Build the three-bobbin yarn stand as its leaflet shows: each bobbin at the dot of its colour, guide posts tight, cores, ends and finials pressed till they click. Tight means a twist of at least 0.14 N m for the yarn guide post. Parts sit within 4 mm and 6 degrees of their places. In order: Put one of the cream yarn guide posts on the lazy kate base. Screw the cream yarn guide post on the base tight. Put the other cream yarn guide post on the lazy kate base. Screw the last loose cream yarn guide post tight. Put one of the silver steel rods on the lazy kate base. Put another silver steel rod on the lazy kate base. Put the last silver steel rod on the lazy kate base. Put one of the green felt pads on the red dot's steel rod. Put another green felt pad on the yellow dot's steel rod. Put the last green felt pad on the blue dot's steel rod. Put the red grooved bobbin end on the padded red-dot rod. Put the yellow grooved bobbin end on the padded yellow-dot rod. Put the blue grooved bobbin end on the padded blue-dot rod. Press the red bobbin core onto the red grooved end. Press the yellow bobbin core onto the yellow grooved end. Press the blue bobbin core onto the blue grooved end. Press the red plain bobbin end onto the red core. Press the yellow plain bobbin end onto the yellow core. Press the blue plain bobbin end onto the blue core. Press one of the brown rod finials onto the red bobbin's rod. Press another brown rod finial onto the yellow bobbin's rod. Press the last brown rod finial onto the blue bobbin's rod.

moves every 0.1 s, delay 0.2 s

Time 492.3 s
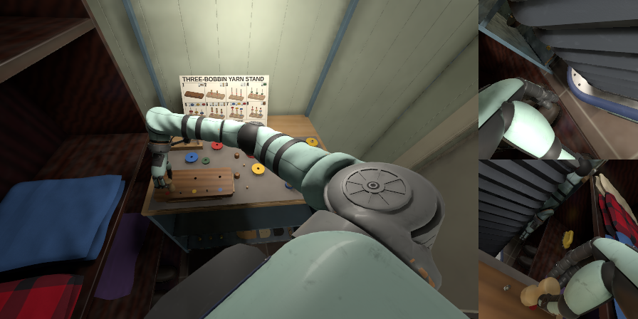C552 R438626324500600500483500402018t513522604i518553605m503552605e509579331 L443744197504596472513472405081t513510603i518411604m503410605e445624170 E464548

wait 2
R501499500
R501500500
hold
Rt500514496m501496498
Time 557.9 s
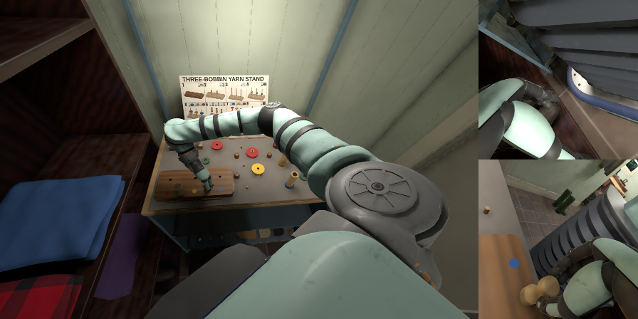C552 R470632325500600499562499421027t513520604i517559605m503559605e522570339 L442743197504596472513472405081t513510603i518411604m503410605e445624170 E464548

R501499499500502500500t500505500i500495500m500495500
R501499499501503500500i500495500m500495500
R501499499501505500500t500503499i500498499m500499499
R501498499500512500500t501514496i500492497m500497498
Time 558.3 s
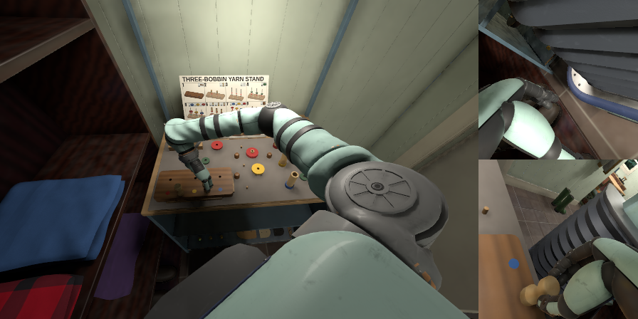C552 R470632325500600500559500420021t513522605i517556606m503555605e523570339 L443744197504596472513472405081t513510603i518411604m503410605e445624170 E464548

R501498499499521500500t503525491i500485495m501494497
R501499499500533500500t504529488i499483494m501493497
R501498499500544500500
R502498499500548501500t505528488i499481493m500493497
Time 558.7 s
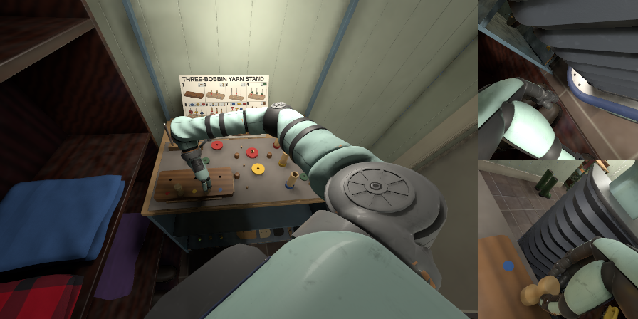C552 R470632325501600500530500405017t511524604i518555605m504553604e529571340 L443744197504596472513472405081t513510603i518411604m503410605e445624170 E464548

R502498499500549501500t505526489i499482493
R501498499500549500500t506524491i499483494m500493498
R501499499500549500500t507522492i498486495m500494498
R501499499500549501500t506520493i499487496m500495499e537491497
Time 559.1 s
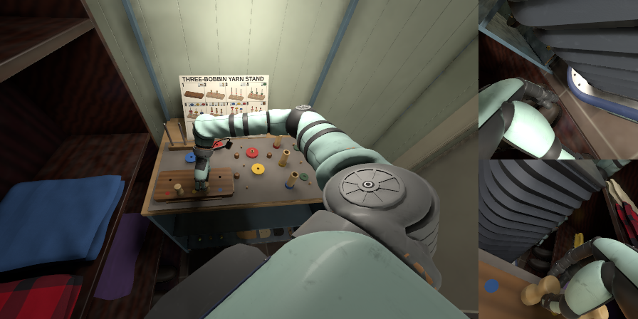C552 R470632325501600500458501409017t511525604i518555605m503553604e547572340 L442743197504596472513472405081t513510603i518411604m503410605e445624170 E464548

R501499499500549501500t505518494i500488496m500496499
R501499499500549501500t504517495i500489497m501497499e526492496
R501499498500548501500t504515495i500489497m501498499
R501499497500548500500t503514496
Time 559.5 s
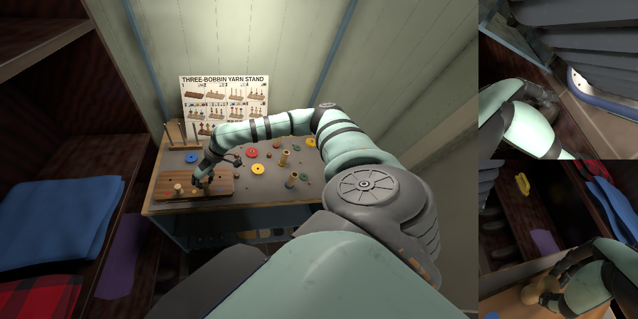C552 R470632326501600500407501463017t513524604i518556605m503552604e560569339 L442744197504596472513472405081t513510603i518411604m503410605e445624170 E464548

R500499497500548500500
R500499498501549501500t504515495i499488496
R500499498501550501500t505517495i499488496m500496499
R499499499501550501500i499487496
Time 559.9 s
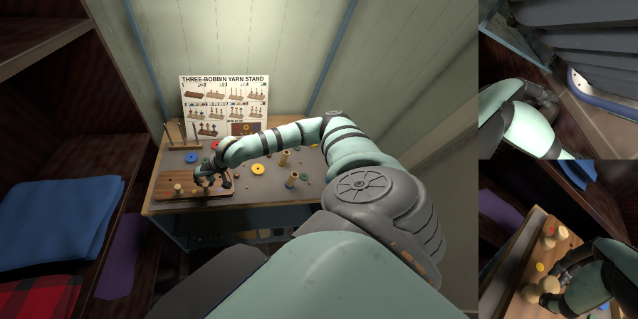C552 R470632325501600499406501535017t512524604i518556605m504553604e563577335 L442743197504596472513472405081t513510603i518411604m503410605e445624170 E464548

R499499499501550500500t505519494i499486496
R499499499501549500500
R499499499501545500500t504518494
R498498499502528499500i499487496
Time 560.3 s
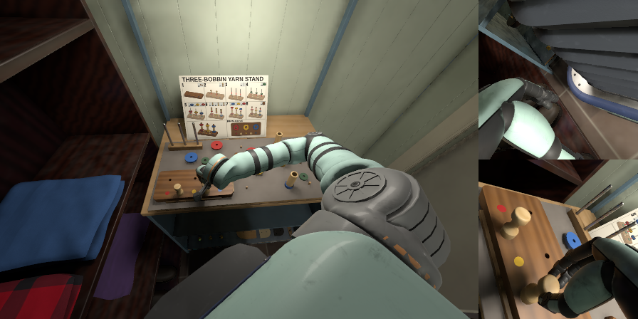C552 R470632326500600499456501590017t513524604i518555605m503552604e551593330 L442744197504596472513472405081t513510603i518411604m503410605e445624170 E464548

Rt503517495i499488496
Rt504516495m500498499
R500499500500500500500t504515496i499489497
Rt504514496
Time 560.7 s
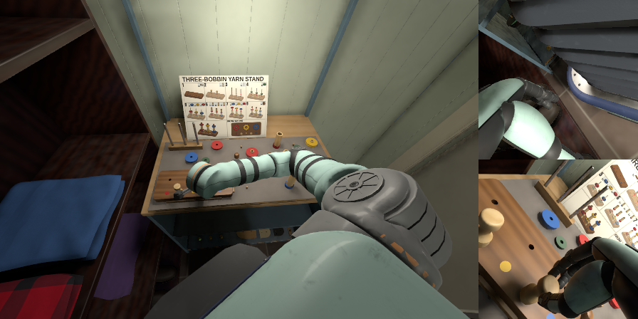C552 R470632325500600500479500598017t513524604i518555605m503552604e545599326 L442744197504596472513472405081t513510603i518411604m503410605e445624170 E464548

Ri499490497
Rt502511497i499492498m500499499
Rt501504499i500497499m500499500
R500499500500497500500t500499500i500501500m500501500
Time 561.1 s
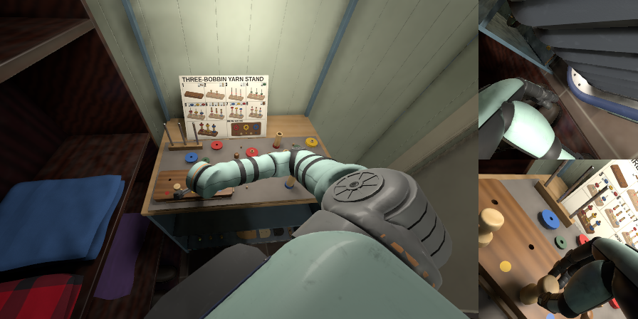C552 R470632326500600500479500598018t513524604i518556605m503552604e545599326 L442744197504596472513472405081t513510603i518411604m503410605e445624170 E464548

R500499500500490500500t500499500i500501500m500501500
R500499500500481500500t500498500i500502500m500502500
R501499500500468500500t500498500i500502500m500503500
R501499499500456500500t500497500i500503500m500503500
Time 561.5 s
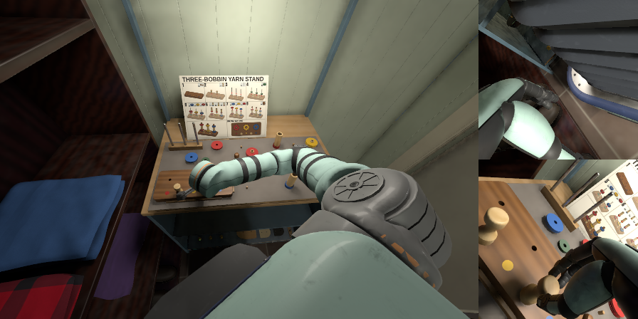C552 R470632326500600500464500593022t513521605i518557606m503554604e548595329 L442744197504596472513472405081t513510603i518411604m503410605e445624170 E464548

R501498499499451501500i500502500m500503500
R501498500499450501500t500499500i500501500m500503501
R500498500499450501500i500499500
R500498499499450500500i500499500
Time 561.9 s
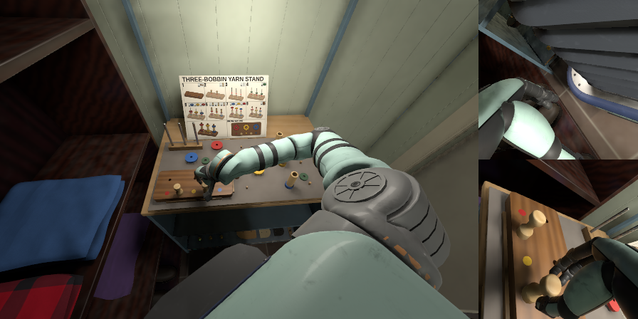C552 R470632325501600500412501547027t513519605i518560606m503557605e561581334 L442743197504596472513472405081t513510603i518411604m503410605e445624170 E464548

R500498500499450500500
R500498501499451501500
R499497501499451501500
R499497500499451500500
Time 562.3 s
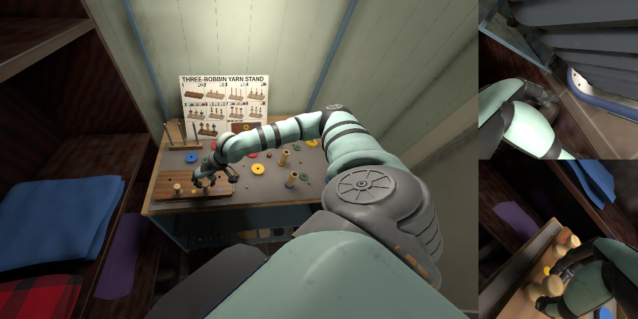C552 R470632325501600501404501473028t513519605i518560606m503559605e561567339 L442744197504596472513472405081t513510603i518411604m503410605e445624170 E464548

R500497499498451500500
R500498498498450500500
R499498498499450500500
R499498498500450500500
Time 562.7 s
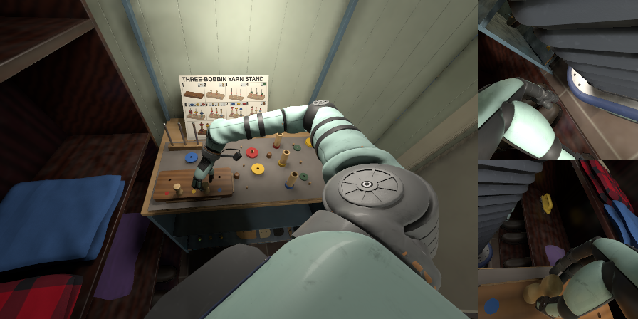C552 R470632326500600500448500415027t513519605i518559606m503559605e549569340 L442743197504596472513472405081t513510603i518411604m503410605e445624170 E464548

R500498498500450499500
R500498498500450499500
R500498499501450499500
R500498499501454499500
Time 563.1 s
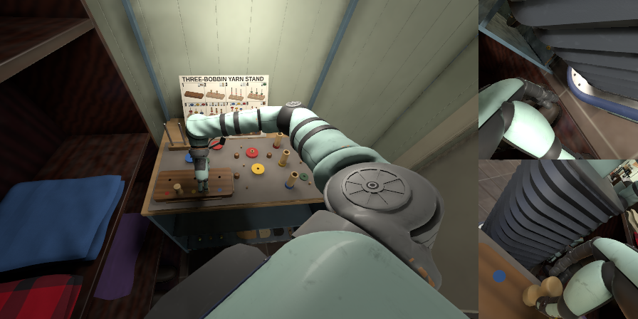C552 R470632325499600499531500405027t513519605i518559606m503559605e531570340 L442744197504596472513472405081t513510603i518411604m503410605e445624170 E464548

R500498499500471499500
hold
R501498499501498500500
hold
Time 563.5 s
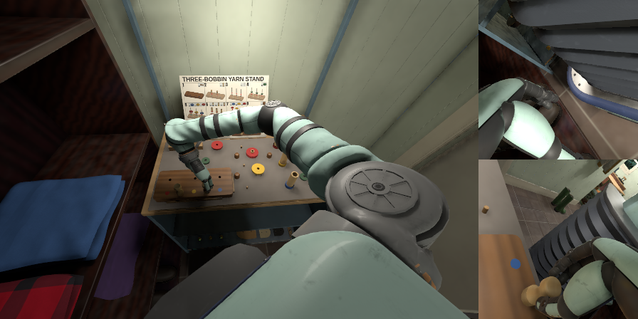C552 R470632326500600499561499421027t513519605i518559606m503559605e522569339 L443744197504596472513472405081t513510603i518411604m503410605e445624170 E464548

hold
R501499499500501500500t499503500i500496500m500497500
R501499499500502500500t499505500i500494500m500495500
R501498499500503500500t500505500m500495500
